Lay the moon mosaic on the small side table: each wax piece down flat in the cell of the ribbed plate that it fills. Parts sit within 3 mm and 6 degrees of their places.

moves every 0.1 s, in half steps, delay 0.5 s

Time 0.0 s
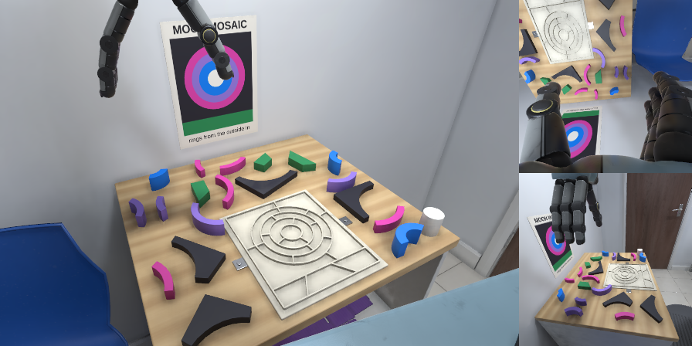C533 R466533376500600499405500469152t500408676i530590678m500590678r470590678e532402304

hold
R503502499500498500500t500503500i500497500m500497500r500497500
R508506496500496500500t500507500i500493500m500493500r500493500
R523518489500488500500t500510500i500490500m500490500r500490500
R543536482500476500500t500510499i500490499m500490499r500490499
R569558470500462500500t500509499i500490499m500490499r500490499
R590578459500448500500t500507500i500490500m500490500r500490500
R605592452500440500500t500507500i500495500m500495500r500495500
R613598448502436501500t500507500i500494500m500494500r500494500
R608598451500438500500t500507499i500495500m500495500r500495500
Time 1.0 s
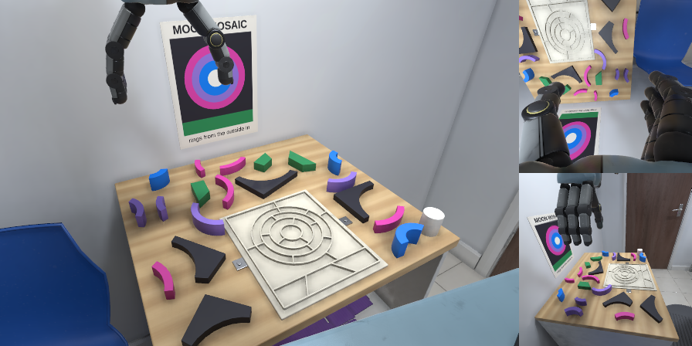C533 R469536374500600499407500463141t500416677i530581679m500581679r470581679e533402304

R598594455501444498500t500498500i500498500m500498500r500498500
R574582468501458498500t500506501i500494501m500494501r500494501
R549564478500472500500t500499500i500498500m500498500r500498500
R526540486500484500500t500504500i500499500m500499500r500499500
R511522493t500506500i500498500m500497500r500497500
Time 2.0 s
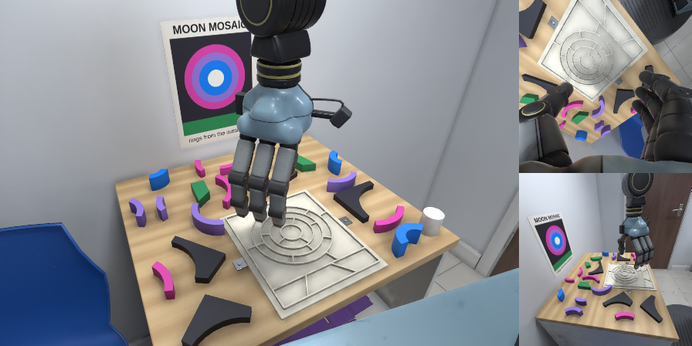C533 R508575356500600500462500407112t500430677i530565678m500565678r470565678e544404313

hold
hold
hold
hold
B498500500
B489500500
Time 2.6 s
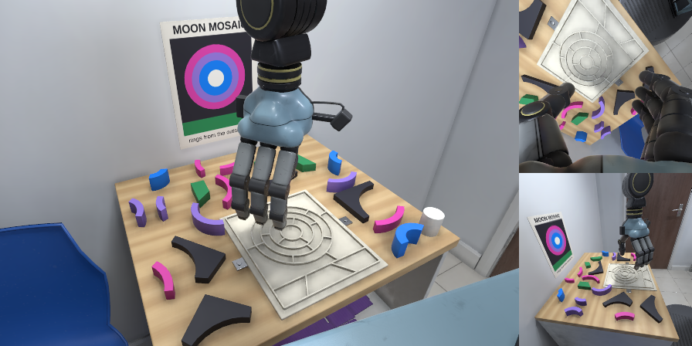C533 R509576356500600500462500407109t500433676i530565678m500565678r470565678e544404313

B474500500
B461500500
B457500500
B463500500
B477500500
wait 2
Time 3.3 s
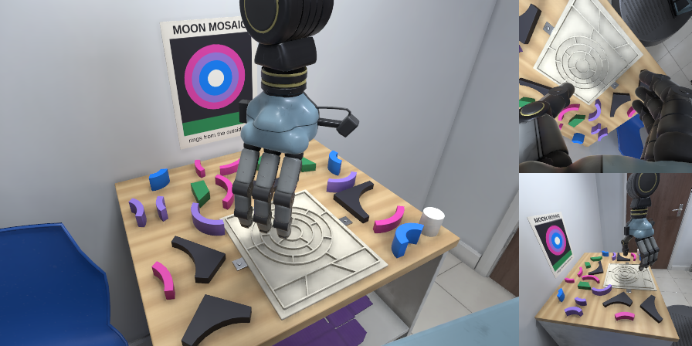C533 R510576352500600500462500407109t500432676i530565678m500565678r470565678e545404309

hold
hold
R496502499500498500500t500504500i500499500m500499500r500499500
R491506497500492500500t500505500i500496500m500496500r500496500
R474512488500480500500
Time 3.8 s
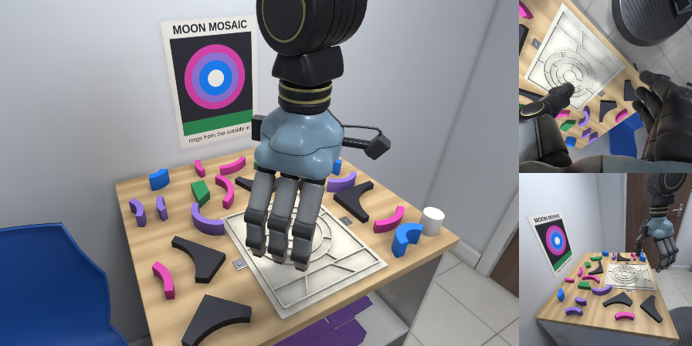C533 R515576337500600500462500407109t500432676i530565678m500565678r470565678e550404294

R456518481500464500500t500499500i500501500m500501500r500501500
R433530475498448499500t500505501i500498500m500498500r500498500
R415540466498434499500t500499500i500499500m500499500r500499500
R408544461498428499500i500500499m500500499r500500499
R410546462500430500500t500506500i500496500m500496500r500496500
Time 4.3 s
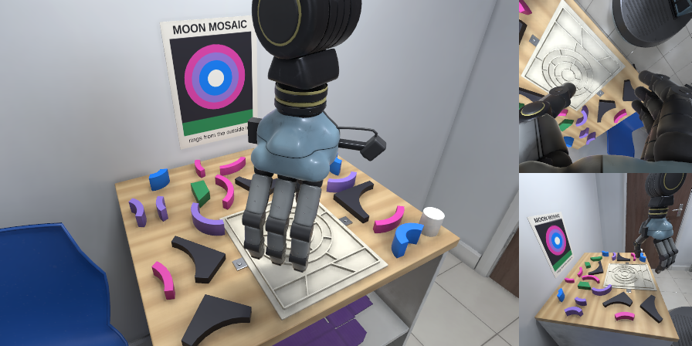C533 R513576336500600500466500406104t500436676i530563678m500563678r470563678e549405295

R424544469499442502500t500501500i500499500m500499500r500499500
R443542476499456502500t500503500i500497500m500497500r500497500
R467534486500472500500t500498500i500500501m500501500r500501500
R484526492500486500500i500500501m500501500r500501500
R494514498i500501500m500501500r500501500
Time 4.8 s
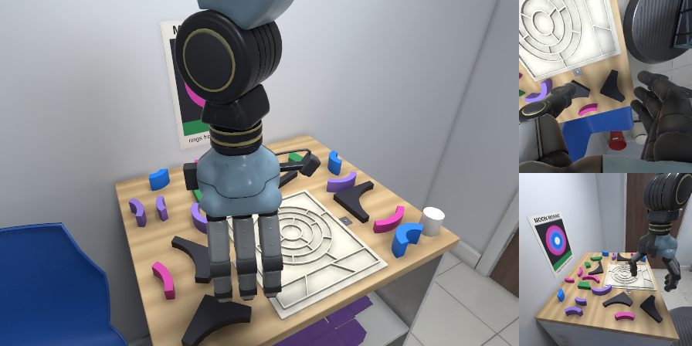C533 R494586328501600499520498402102t500436676i530562678m500562678r470562678e539411304

R500506500
Ri500500499
hold
hold
hold
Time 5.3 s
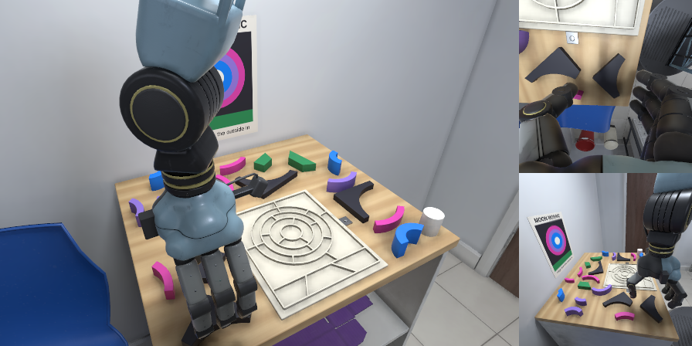C533 R483595324501600498548498412099t500438676i530560679m500560678r470560678e527419312

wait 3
R500506500t500503500i500496500m500496500r500496500
R501512498t500505500i500494500m500495500r500495500
R501520498m500495500r500495500
R501526496i500494500m500495500r500495500
R501530496t500502500i500495500m500495500r500495500
R501530496t500502500i500495500m500495500r500495500
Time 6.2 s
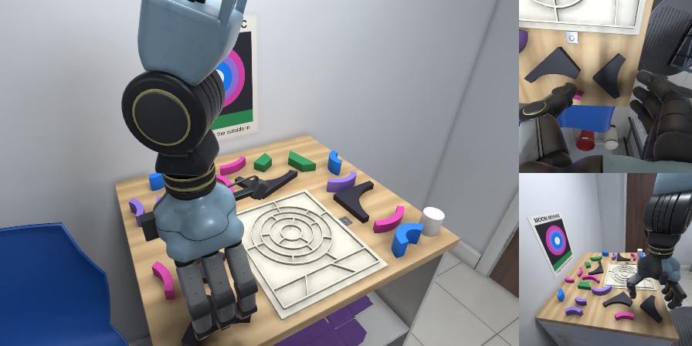C533 R483595324501600498547498412099t500438676i530560678m500560678r470560678e526420312

R501530498t500503500i500495500m500495500r500495500
R502528501t500503500i500495500m500495500r500495500
R500524500t500504500i500495500m500495500r500495500
R500518500t500505500i500495500m500495500r500495500
R500512500502500501500t500505500i500495500m500495500r500495500
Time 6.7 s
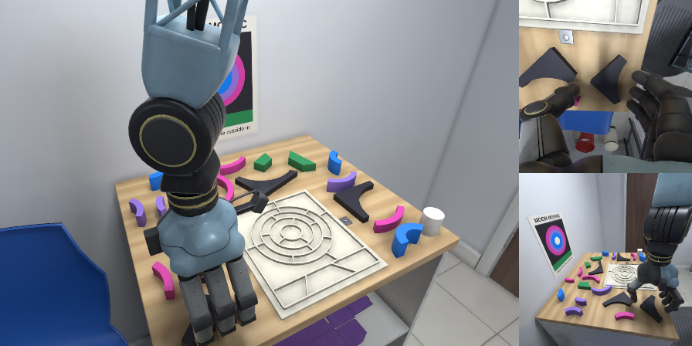C533 R483602323501600498547498412087t500442676i530552678m500553678r470553678e521423314

R500508500t500505500i500495500m500495500r500495500
Rt500505500i500495500m500495500r500495500
Rt500505500i500495500m500495500r500495500
Rt500505500i500495500m500495500r500495500
Rt500505500i500495500m500495500r500495500
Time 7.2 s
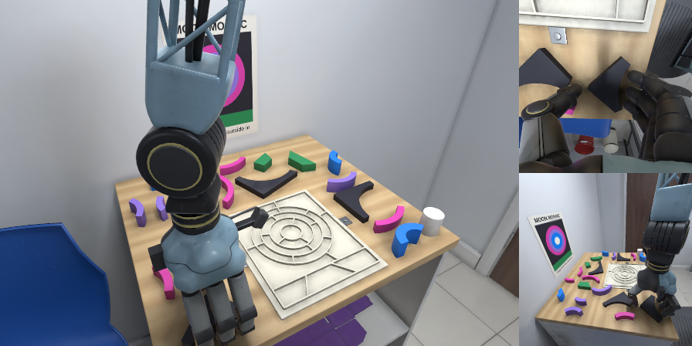C533 R483608323501600498547498412075t500447676i530545678m500546678r470546678e515428316

Rt500500499i500501500m500495500r500499500
Ri500501500m500495500r500501500
Rm500495500
Rm500495500
Rm500495500
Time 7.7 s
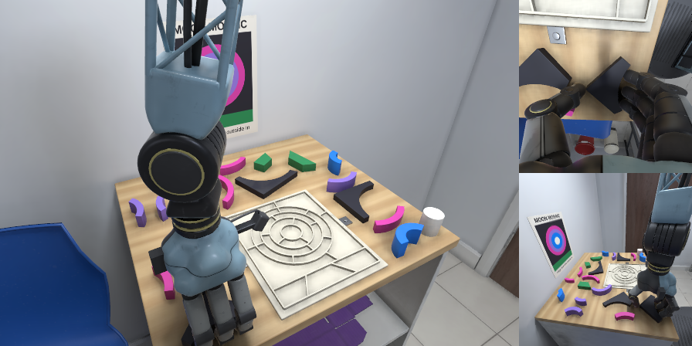C533 R483609323501600499547499412062t500453676i530538678m500538678r470539678e513428315

Rt500503501i500499500m500499500r500498500
Rt500508499i500496499m500498499r500496499
Rt500513499i500494499m500496499r500494499
Ri500494499m500494498r500494499
R502494501t500512498i500493499m500493498r500493499
R502488501
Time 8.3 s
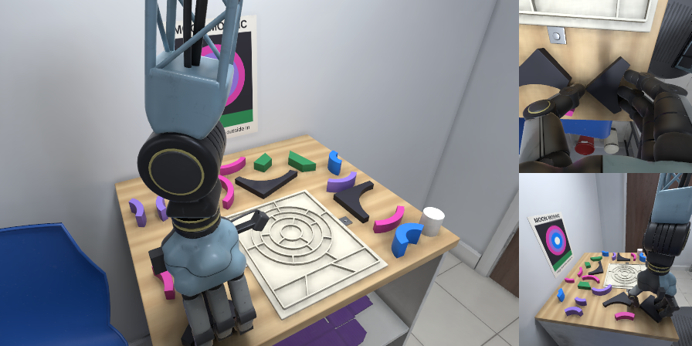C533 R483609323501600499547499412056t500452676i530539678m500532678r470539678e513428315

R501476503
R502466505e536478494
R512466519499506502500e547480500
R524474539499514502500e553488511
R541486567498522499500e562500529
R556496591498528499500
R565500607500532500500
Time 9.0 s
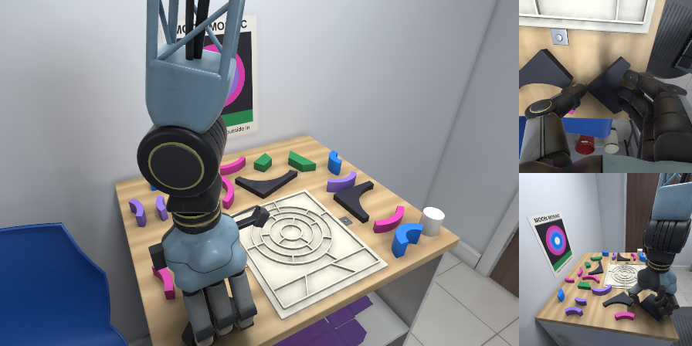C533 R483606323501600499547499412054t500454676i530538678m500532678r470538678e515426315

R570500616500536500500
R571498618500538500500
R573498619500538500500
R573500619502538501500
R571500618502536501500
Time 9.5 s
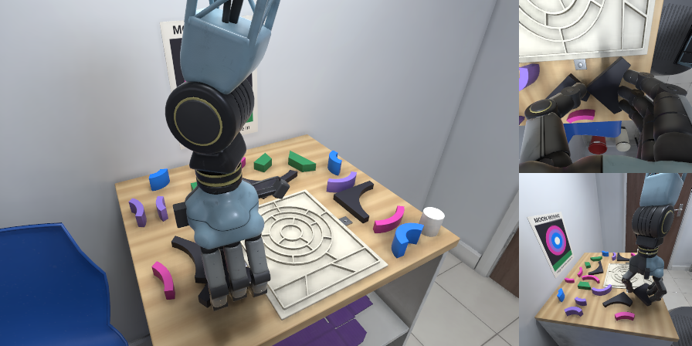C533 R491601336500600498534498406054t500454675i530538678m500532678r470538678e530424319

R568500615501536498500
R564500609501534498500
R553504588503528499500e524526522
R539508566502520501500e515522518
R522510538502512501500e505516515
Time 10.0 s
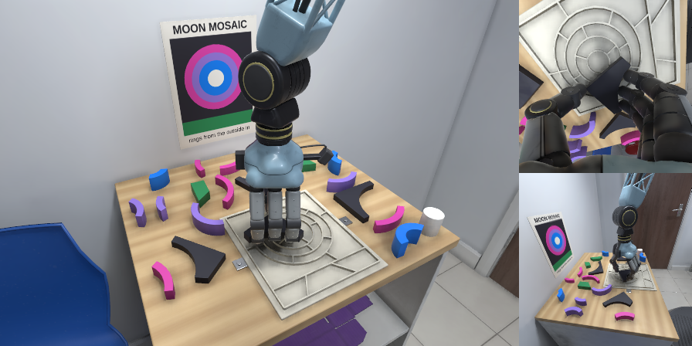C533 R509601367500600498500498400054t500454675i530538678m500532678r470538678e550430330

R510514519
R504512506503502499500
R499506502
hold
hold
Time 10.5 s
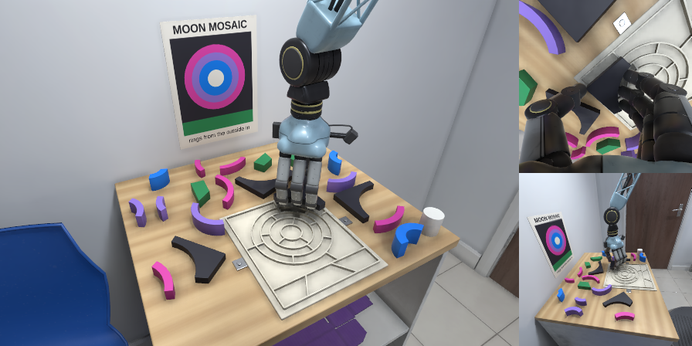C533 R525602393499600498473498404054t500454675i530538678m500532678r470538678e560438338

hold
hold
hold
hold
hold
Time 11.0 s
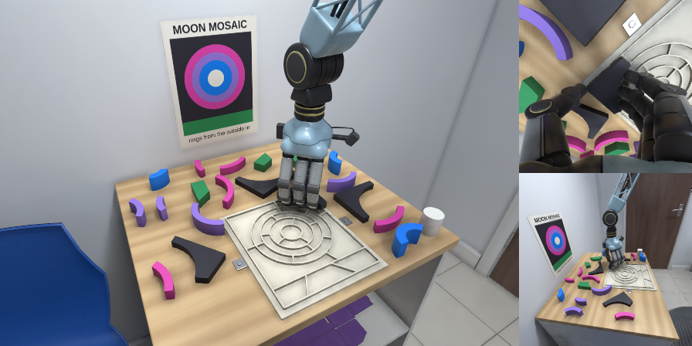C533 R526604395500600499471499404054t500454675i530538678m500532678r470538678e560440340

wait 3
R499500497
R497502497498498499500
R498504495
R499506497
R499506497
R498508499
R500508500
R500508500
R500506500
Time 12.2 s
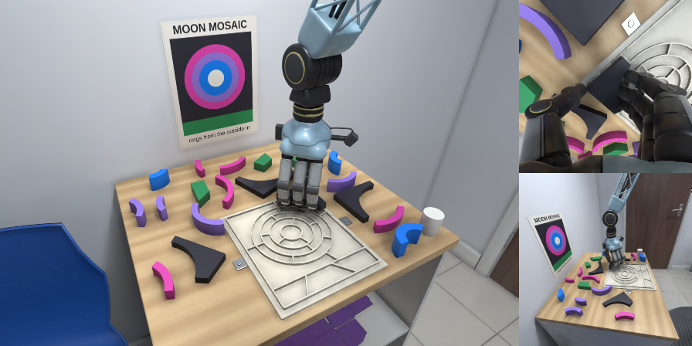C533 R526605395500600498472498404054t500454675i530538678m500532678r470538678e559440340

R500504500
R502502501
hold
hold
hold
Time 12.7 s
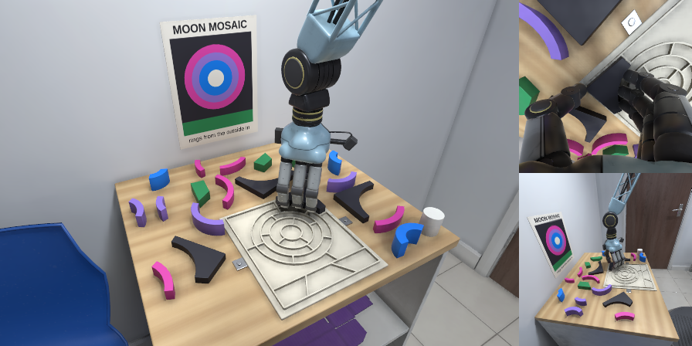C533 R525607394500600498471498404054t500454675i530538678m500532678r470538678e559441341

Rt500506500i500497500m500497500r500497500
R500498500t500501500i500499500m500499500r500499500
Rt500499500i500501500m500501500r500501500
hold
R500498500t500499500i500501500m500501500r500501500
Rt500499500i500501500m500501500r500501500
R501492498t500495500i500506500m500505500r500505500
R501486498t500491500i500510500m500512500r500510500
R499470497t500489500i500512500m500518500r500512500
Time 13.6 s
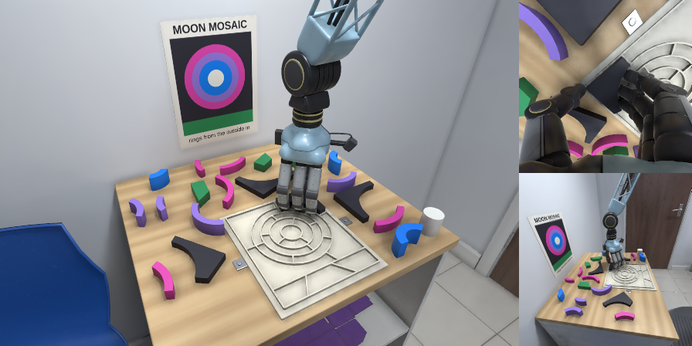C533 R525607394500600498471498404056t500453676i530539678m500533678r470539678e559442341

R493456495500502500500t500489500i500512500m500518500r500513500
R482450485500510500500t500489500i500512500m500516500r500512500
R467456468499518502500t500493500
R446472450500528500500t500497500
R428486435500538500500
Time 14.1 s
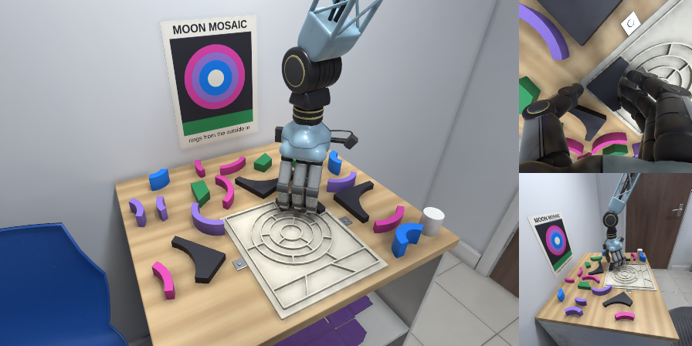C533 R525605394500600498471498404071t500447676i530546678m500541678r470546678e559440340

R412496420500546500500t500502500
R409498413500550500500
R409500413500550500500
R409500417499548502500
R412500420499546502500
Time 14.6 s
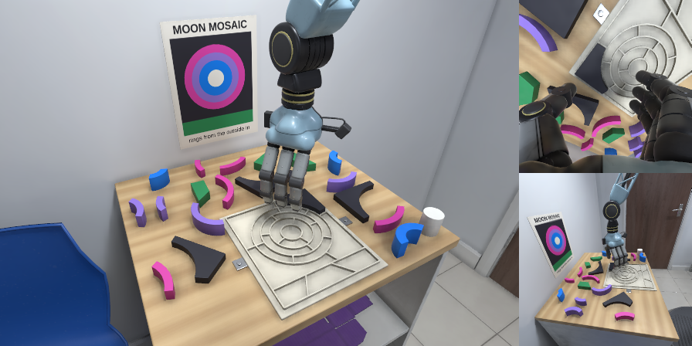C533 R517595386499600499456498410100t500436676i530560678m500559678r470560678e555431333

R418498422500546500500e417488448
R428498430500540500500e426490451
R442500444499532502500e444494462
R464500465499520502500e466498477
R479500482498510499500
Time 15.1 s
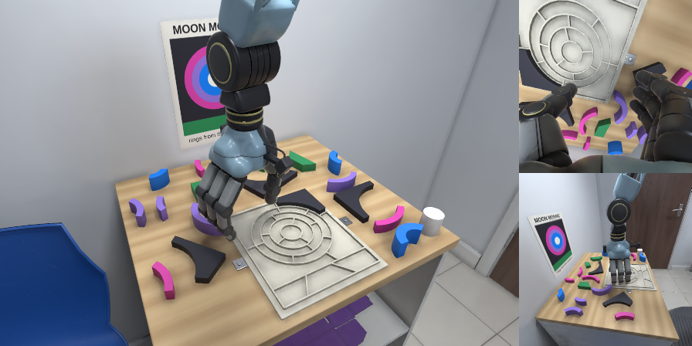C533 R493595364499600499421498438099t500437676i530560678m500560678r470560678e533425322

hold
R498500499
hold
hold
hold
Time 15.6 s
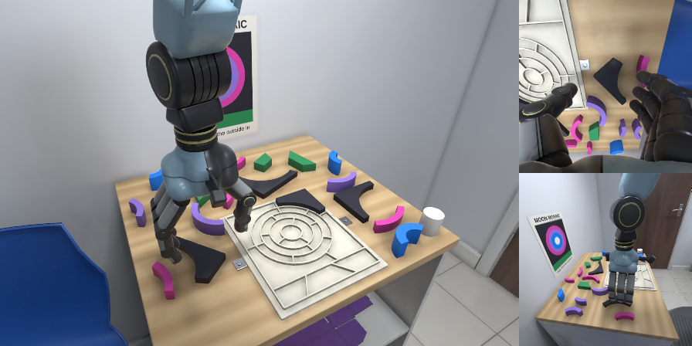C533 R478595350498600500407499464099t500438676i530560678m500560678r470560678e516423311

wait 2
R500506500t500503500i500498500m500498500r500498500
R500512500t500505500i500495500m500496500r500495500
R500522500m500496500
R500528500i500495500m500496500r500495500
R503532499t500502500i500495500m500496500r500495500
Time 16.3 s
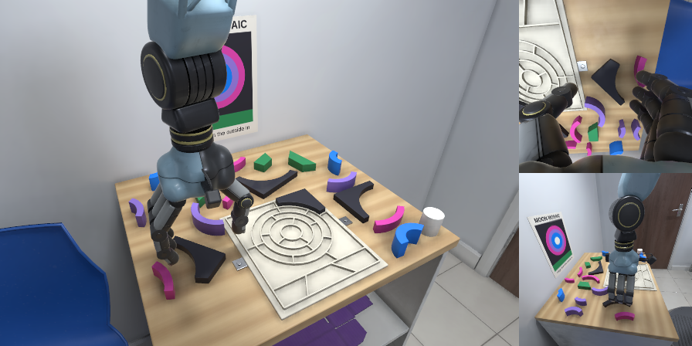C533 R478595350499600499407499464099t500438676i530560678m500560678r470560678e515423310

R503532499t500502500i500495500m500495500r500495500
R502532501t500503500i500495500m500495500r500495500
R500530500t500503500i500495500m500495500r500495500
R500526500t500505500i500495500m500495500r500495500
R500520500t500505500i500495500m500495500r500495500
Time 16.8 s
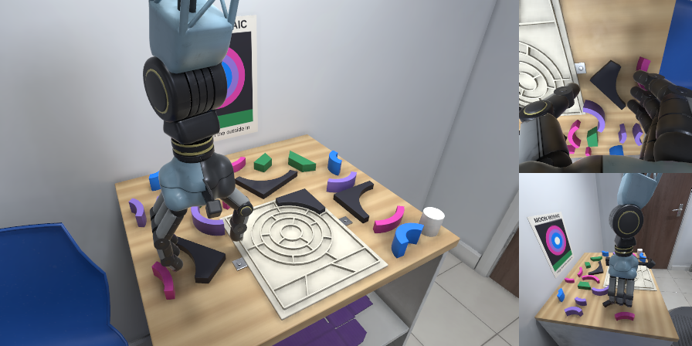C533 R478600350499600499407499464090t500442676i530554678m500555678r470555678e513426313

R500512500t500505500i500495500m500495500r500495500
R500508500t500505500i500495500m500495500r500495500
Rt500505500i500495500m500495500r500495500
Rt500505500i500495500m500495500r500495500
Rt500505500i500495500m500495500r500495500
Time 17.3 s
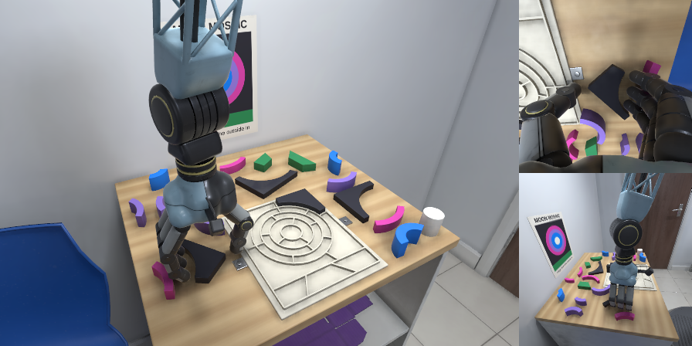C533 R478608350499600499407499464079t500446676i530547678m500548678r470547678e510431317

Rt500505500i500495500m500495500r500495500
Rt500500499i500499500m500494500r500499500
Rt500499500m500494500
Rm500494500
Rm500494499
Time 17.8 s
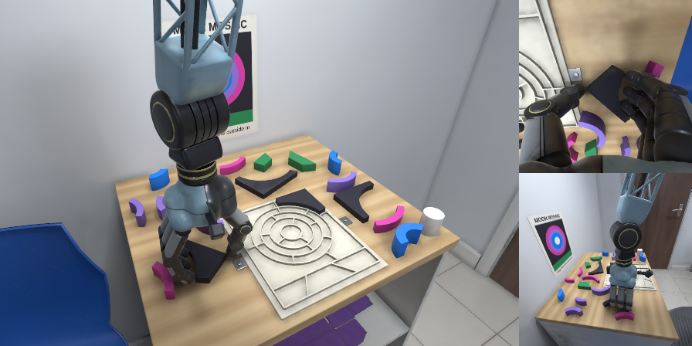C533 R478609350499600499407499464065t500453676i530540678m500541678r470540678e509433318

Rm500494500
Rt500501500m500499500
Rt500506499i500497499m500498499r500497499
Rt500511499i500494499m500496499r500494499
Rt500513498i500494499m500494498r500493499
